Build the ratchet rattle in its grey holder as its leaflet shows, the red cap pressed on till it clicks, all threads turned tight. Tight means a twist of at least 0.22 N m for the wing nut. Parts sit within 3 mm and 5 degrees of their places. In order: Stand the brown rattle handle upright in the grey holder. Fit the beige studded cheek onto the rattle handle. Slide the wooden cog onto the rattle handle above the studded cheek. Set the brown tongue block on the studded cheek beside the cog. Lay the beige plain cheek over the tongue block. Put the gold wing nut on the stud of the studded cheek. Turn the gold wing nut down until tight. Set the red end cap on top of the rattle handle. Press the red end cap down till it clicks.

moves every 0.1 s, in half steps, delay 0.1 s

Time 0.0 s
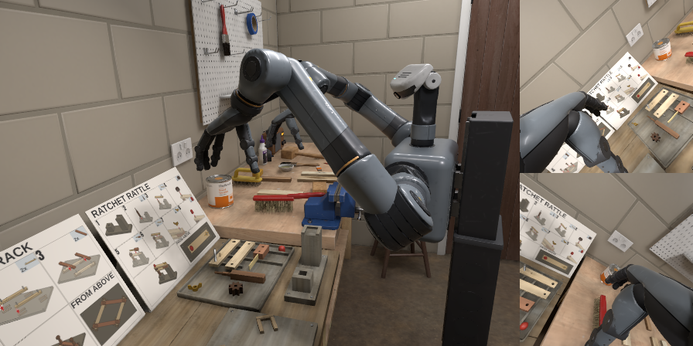C516 R519559538499600500415499553096t517487622i529606624m506607625r482607621e593529594 L482547435499600499585500447096t517513622i529394623m506393625r482393621e556563391

hold
R500496500 L500496500
R500488500e500490500 L500488500e500490500
R500478500e500478500 L500478500e500478500
R502468500e500466502 L502468502e502466500
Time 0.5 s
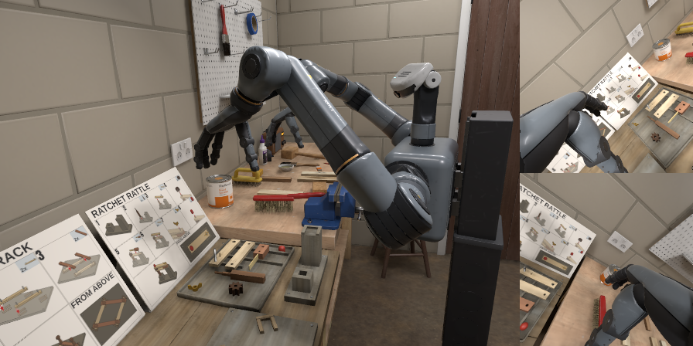C516 R519556538499600500415499553096t517487622i529606624m506607625r482607621e593527594 L482545435499600499585500447096t517513622i529394623m506393625r482393621e556561391

R502460500e500460500 L502458502e500460500
R500450502e500456498 L502448500e496454502
R500448502e502454498 L500446500e494452503
R500452500e500456500 L500454500e498456502
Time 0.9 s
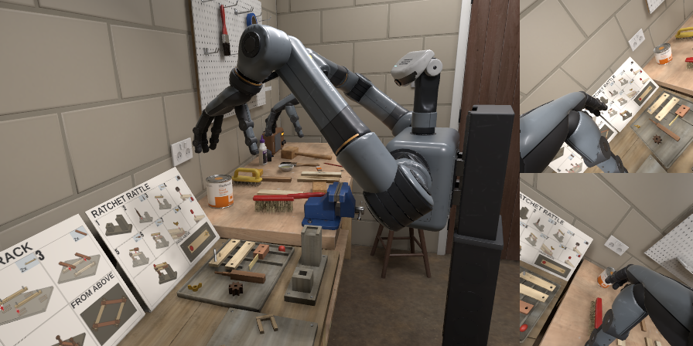C516 R519546538499600500415499553096t517487622i529606624m506607625r482607621e593517594 L482534435499600499585500447096t517513622i529394623m506393625r482393621e555551392

R500458500e500458500 L500460500e502458500
R500460500e500458500 L500460500e500460500
R500458500e500456500 L500456500e500458500
R502456500e500456500 L500456500e500456500
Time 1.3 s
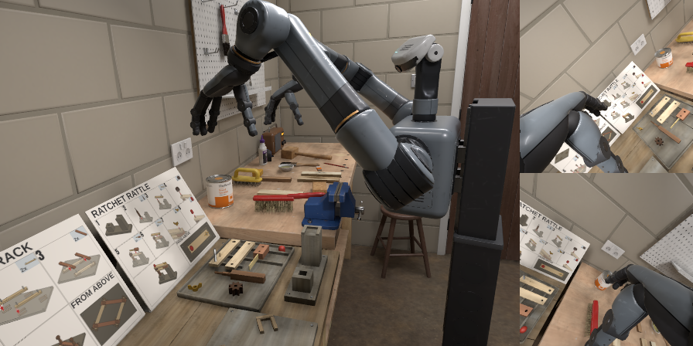C516 R519537538499600500415499553096t517487622i529606624m506607625r482607621e593508594 L482525435499600499585500447096t517513622i529394623m506393625r482393621e555542392

R502456500e500458500 L500456500e502456500
R500458500e500460500 L502460500e502460500
R500462500e500462500 L502464500e502464500
R500464500e500462500 L500464500e500464500
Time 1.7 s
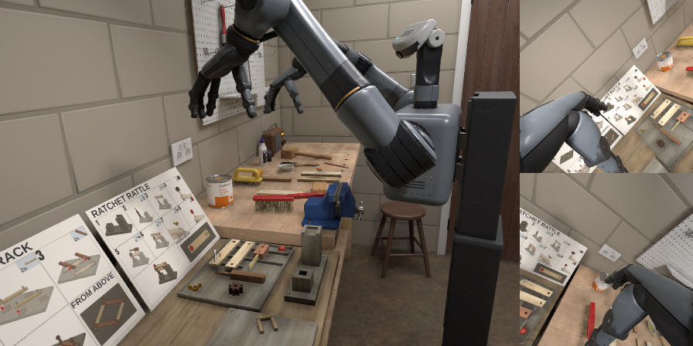C516 R519528538499600500415499553096t517487622i529606624m506607625r482607621e593499594 L483516435499600499585500447096t517513622i529394623m506393625r482393621e555534392

R500462500e500462500 L500462500e500462500
R500460500e500460500 L500460500e500460500
R500462500e500460500 L500460500e500460500
R502462500e500460500 L500460500e500460500
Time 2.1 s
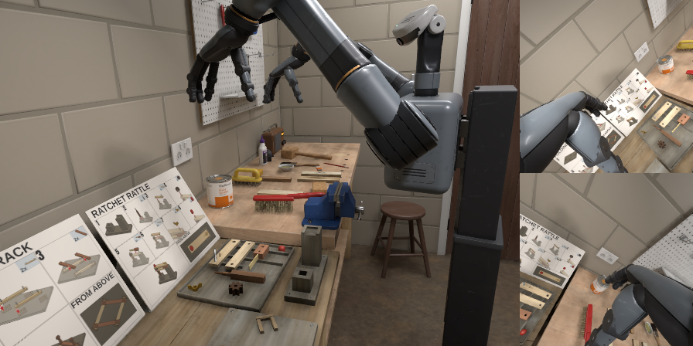C516 R519520538499600500415499553096t517487622i529606624m506607625r482607621e593491594 L482508435499600499585500447096t517513622i529394623m506393625r482393621e555525392

R502462500e500460502 L500460500e500460500
R500458500e500460502 L500460502e500460500
R500460500e500460500 L502460502e502460500
R500466500e500462502 L502466500e504464498
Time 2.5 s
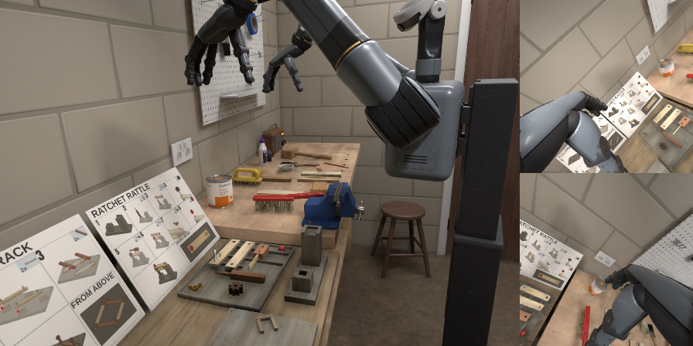C516 R519511538499600500415499553096t517487622i529606624m506607625r482607621e593482594 L482499435499600499585500447096t517513622i529394623m506393625r482393621e555516391

R500474502e498466504 L500474500e506470495
R500486502 L500486500e504482498
hold
R500500500
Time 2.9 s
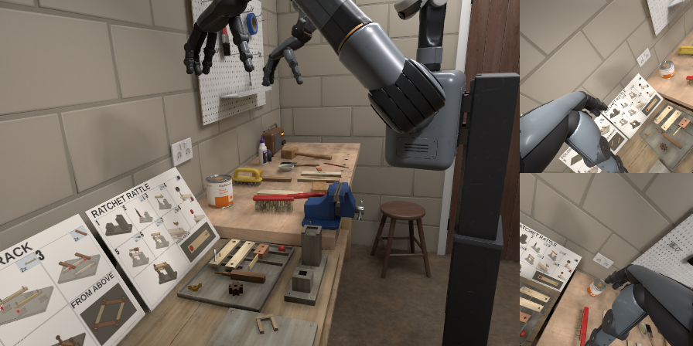C516 R519508538499600500415499553096t517487622i529606624m506607625r482607621e593478594 L483496435499600499585500447096t517513622i529394623m506393625r482393621e556512391

hold
hold
hold
B496500500
B484500500
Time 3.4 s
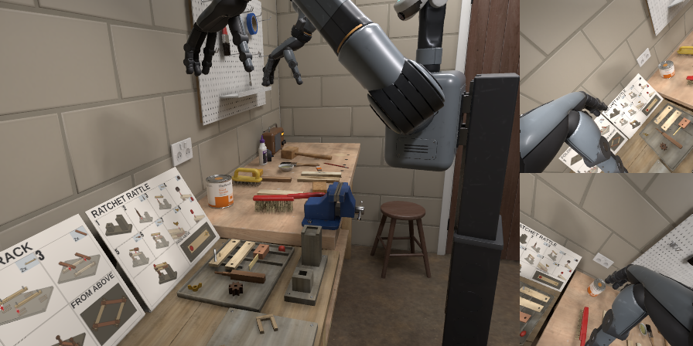C516 R519508538499600500415499553096t517487622i529606623m506607625r482607621e594478594 L482496435499600499585500447096t517513622i529394623m506393625r482393621e556512391

B470500500
B464500500
B471500500
B486500500
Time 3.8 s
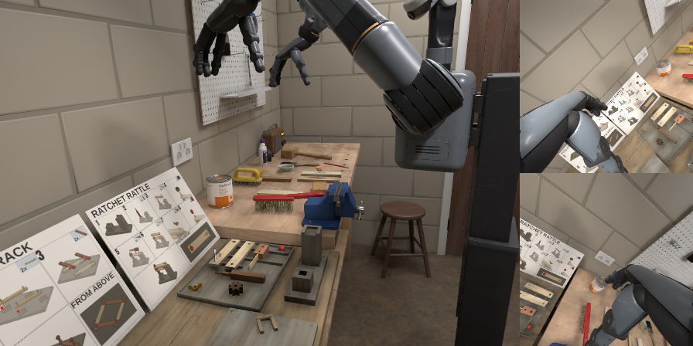C516 R529508532499600500415499553096t517487622i529606623m506607625r482607621e604478587 L493496429499600499585500447096t517513622i529394623m506393625r482393621e567512384

hold
hold
hold
hold
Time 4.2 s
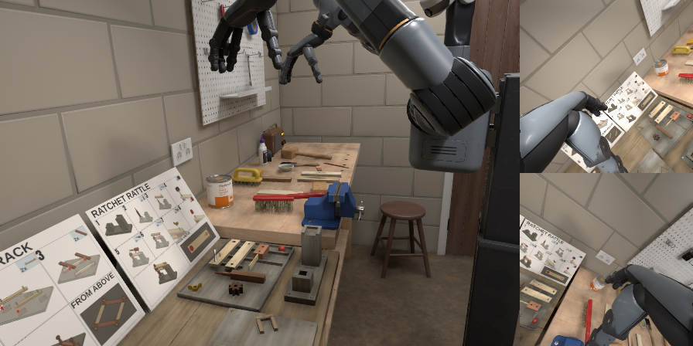C516 R529508532500600500416500553096t517487622i529606623m506607625r482607621e605478587 L493496429500600499585500447096t517513622i529394623m506393625r482393621e567512384

hold
hold
hold
hold
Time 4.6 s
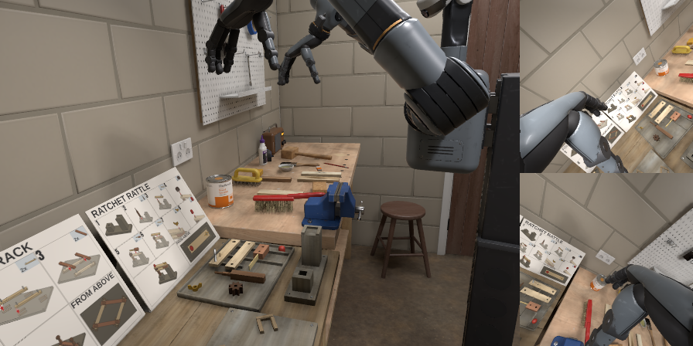C516 R532507530499600501415499553096t517487622i529606623m506607625r482607621e605478587 L496495427499600499585501447096t517513622i529394623m506393625r482393621e568512384

hold
hold
Le490508503
Le480518506
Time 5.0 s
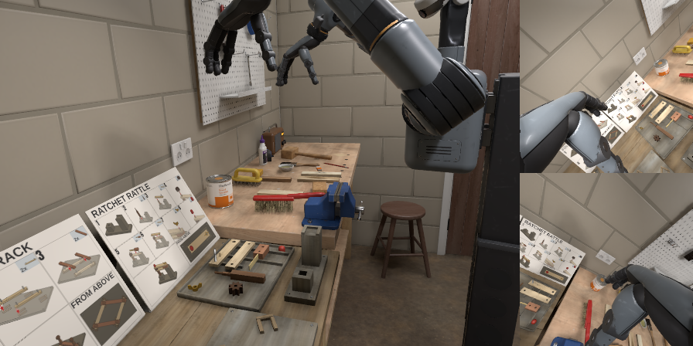C516 R530508531500600500416500553096t517487622i529606623m506607625r482607621e605478587 L493496429500600499585500447096t517513622i529394623m506393625r482393621e567513384

R504498498 Le480522506
Le479518508
Le479518508
Le475520510
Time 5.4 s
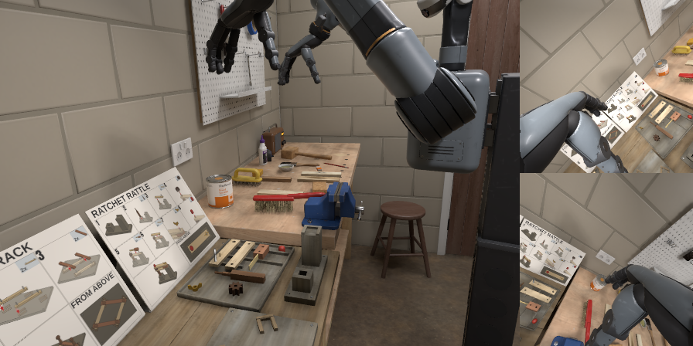C516 R531508531499600500415499553096t517487622i529606623m506607625r482607621e605478587 L494496428499600499585500447096t517513622i529394623m506393625r482393621e562517385

L502498500e477520510
Le475518512
Le477518512
Le473518514
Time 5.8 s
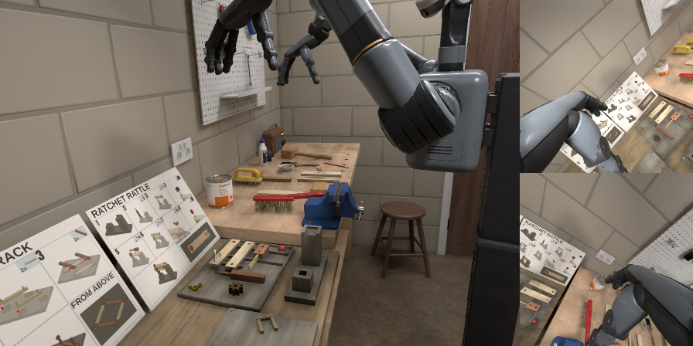C516 R531508531499600500415499553096t517487622i529606623m506607625r482607621e605478587 L494496428499600499585500447096t517513622i529394623m506393625r482393621e557521388

hold
hold
hold
hold
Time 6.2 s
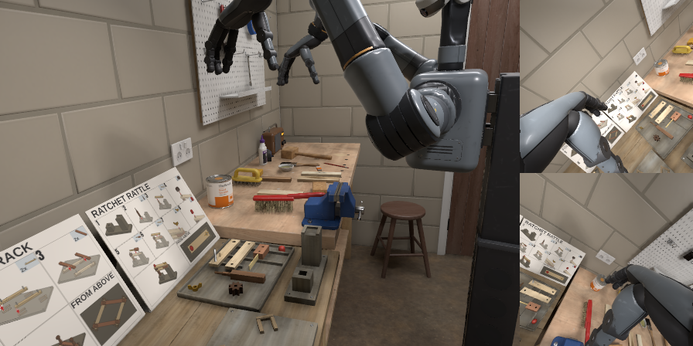C516 R530508531499600500415499553096t517487622i529606623m506607625r482607621e605478587 L494496428500600499585500447096t517513622i529394623m506393625r482393621e555523389

hold
Lr500502501
Lr502525501
Lr505555485
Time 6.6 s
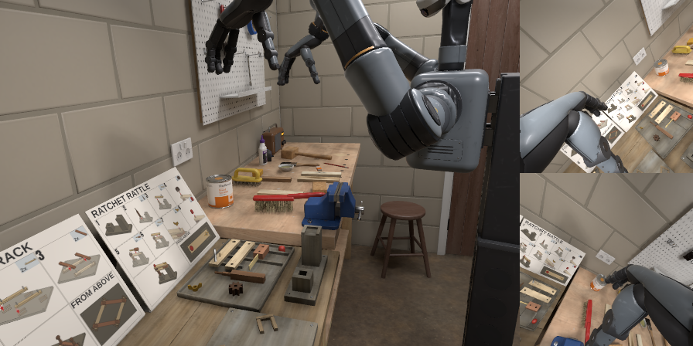C516 R531508531499600500415499553096t517487622i529606623m506607625r482607621e605478587 L494496428500600499585500447096t517513622i529394623m506393625r482394621e555523389

Lr505560459
Lr503541446
hold
hold
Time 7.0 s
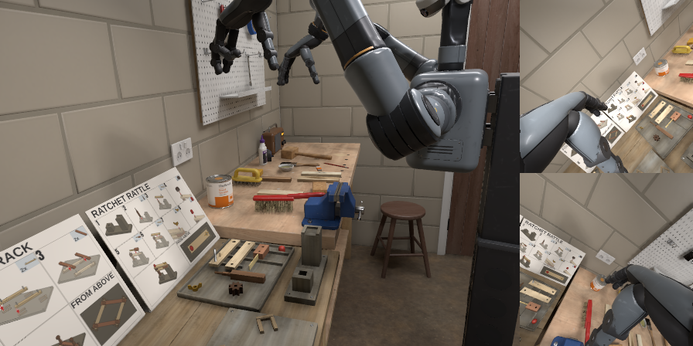C516 R530508531499600500415499553096t517487622i529606623m506607625r482607621e605478587 L494496428500600499585500447096t517513622i529394623m506393625r487459577e555523389

Lr500500495
R500502500t500503501i500497501m500497500r500497500 L500502502t500497501i500503501m500503500
R504510502494500501500t500508502i499492501m500491500r501491500 L499512506500504500500t500492502i499508501m500509500
R510520501488502499500t500511502i499489501m500488500r501488500 L497530512502510500500t500488502i499511501m500512500e515516491
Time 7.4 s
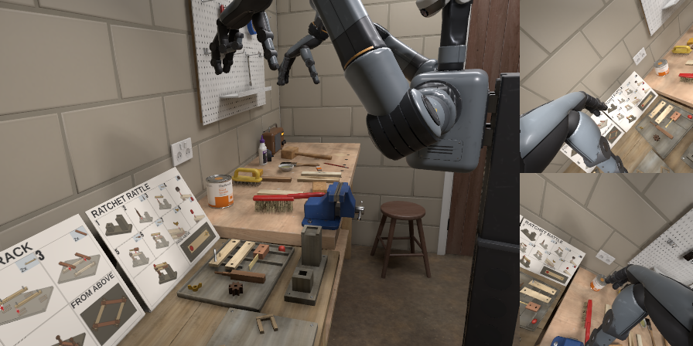C516 R530508531499600500415499553096t517488622i529604624m506606625r482605621e605478588 L494496428499600499584500446096t517512622i529395624m506394625r487460567e555523389

R516538505478502498500t500510501i499488500m500488500r501489500 L494556521506520497500t500490501i499512500m500512500e525524484
R523556506468502497500t500512500i499489500m500488500r501488500 L491580529508528495500t500488500i499511500m500512500e527538486
R529572507459504496500t500510500i499488500m500488500r501488500 L487600535508532495500t500490500i499512500m500512500
R533582507455504494500t500510500i499488500m500488500r501488500 L485616539508534495500t500490500i499512500m500512500
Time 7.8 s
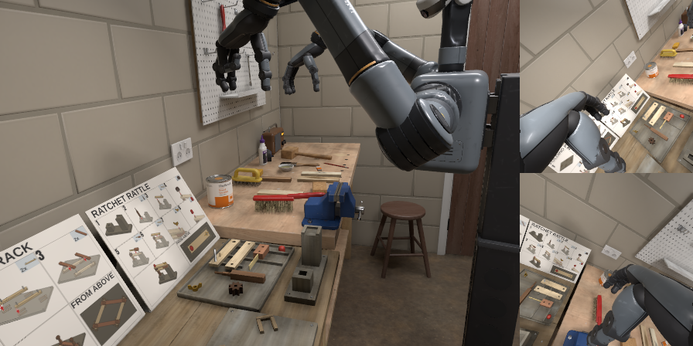C516 R534517531501598481416511554071t517502624i527589625m506590625r484590621e609488598 L492510433502600503575501433071t517498624i527411625m506410625r487460567e560531386

R533584509453504494500t500511500i499488500m500488500r501488500 L486620541510536495500t500489500i499511500m500512500
R533586507453504492500t500510500i499488500m500488500r501488500 L485620539510536495500t500490500i499512500m500512500
R533586505455504492500t500509500i499488500m500488500r501488500 L485620539507536493500t500491500i499510500m500511500e508538503
R533586505455504490500t500509500i499495500m500490500r500495500 L485618539507536493500t500491500i499505500m500505500
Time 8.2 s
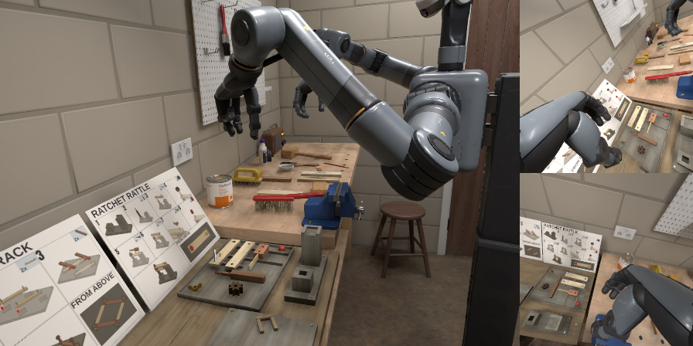C516 R542536531504586450419532549044t517514624i526574625m506576625r485575621e619505611 L489536442507599508554503416044t517485624i526425625m506425625r487460567e562542387

R531588507455504490500t500510500i499494500m500495500r500495500 L485620537507536493500t500501500m500501500
R531588507457504490500t500500499i500498500m500499500r500496500 L485620537505534493500t500491498i499507498m500506498r500500498
R531590505459504488500t500510498i499491498m500496499e560570523 L485620539505534491500t500498500i500501500m500502500r500500499
R530590503459504488500t500503500i500499500m500498500e557568513 L485618539505534491500t500494499i500502500m500502500
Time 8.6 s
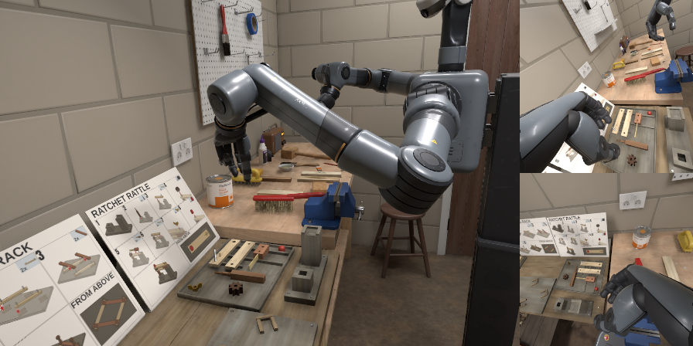C516 R549554531508565425423552537030t517522624i525568625m506569625r486568621e632521617 L486562451515598509530504405032t517479623i525432624m506431624r487459566e559547390

R530592503459504488500t500507499i500496499m500498499 L485620537505534493500t501486497i500505499m500505499r500500498
R528588503463504487500t501515496i500494498m500496498 L485620537503534494500t500497500i500501500m500501500r500500501
R524580504469504489500t500502500i500500499m500499500 L485620539501534492500t500502501i500498501m500498501
R518568502475502490500t500497501i500504501m500501501 L485620539501534492500i500495501m500496501
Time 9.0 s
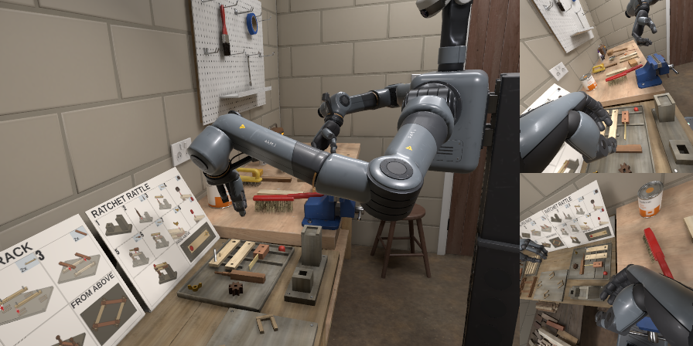C516 R555572531511540409430568522013t517533622i525561623m506565623r486567621e643537618 L483588459524597507505506400020t517471622i525434624m506434624r487460566e549554400

R512550501483502493500 L485620539501534492500
R506530499492502497500 L485618537501534494500
R504512500498500498500m500501500 L487606533499530494500
L489590529499524494500
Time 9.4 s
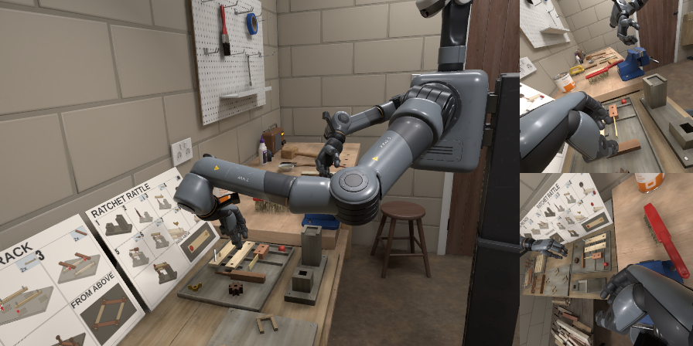C516 R557580531511530405433573515023t517527623i525567625m506566624r486567621e646542617 L480613467532595501480508402030t517476624i526430625m506430625r487460567e539562418

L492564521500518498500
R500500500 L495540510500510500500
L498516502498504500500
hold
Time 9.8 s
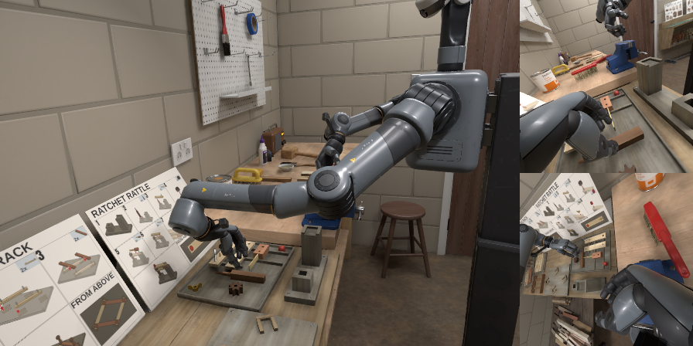C516 R557581531511530405433573515023t517527623i525567625m506567624r486567621e646542617 L479625471535594497469509405030t517476624i526430625m506430625r487460567e534564429

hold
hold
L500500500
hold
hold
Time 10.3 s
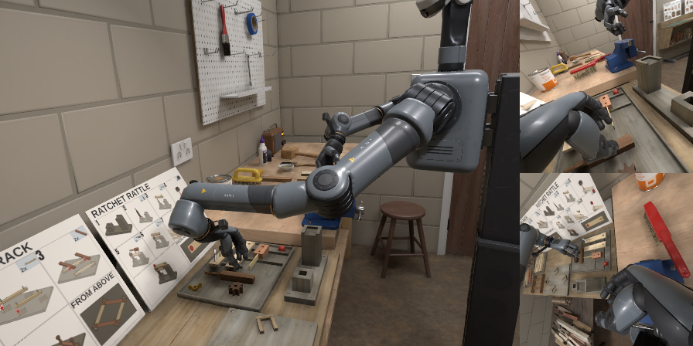C516 R557581531511530405433573515023t517527623i525567625m506567624r486567621e646542617 L479625471534594496469508405030t517476624i526430625m506430625r487460567e534564429

L496504500500500502500
L488508501502500504500
L480512502503502508500
L474518500501502510500
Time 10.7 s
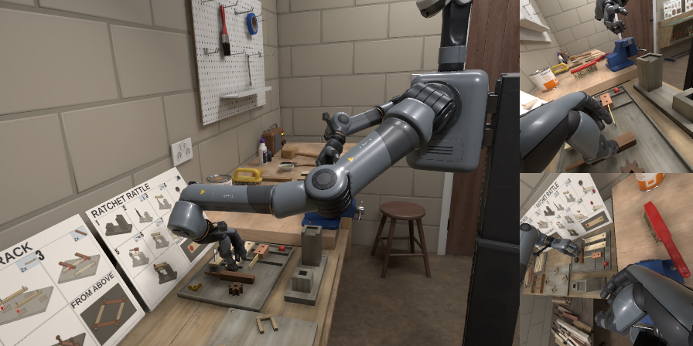C516 R557581531511530405433573515023t517527623i525567625m506567624r486567621e646542617 L477627471532595497468508405030t517476624i526430625m506430625r487460567e533563431

L476524500501502510500
L484526499501500506500
L492528499500500504500
L496526500t500498500i500502500m500502500
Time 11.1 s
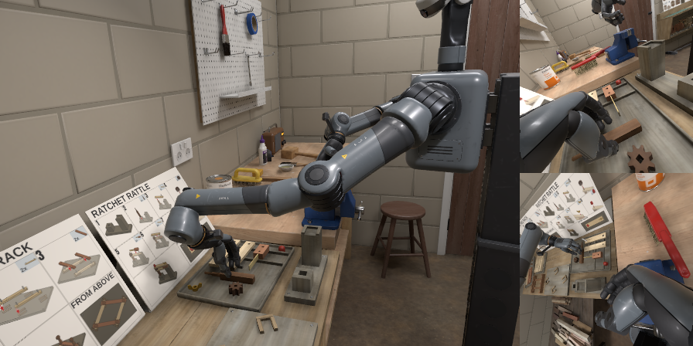C516 R557581531511530405433573515023t517527623i525567625m506567624r486567621e646542617 L473633471527596498467507406030t517476624i526430625m506430625r487460567e531562437

L500522498t500494499r500500499
L500516498t500498500r500501500
L500510496
L500506498
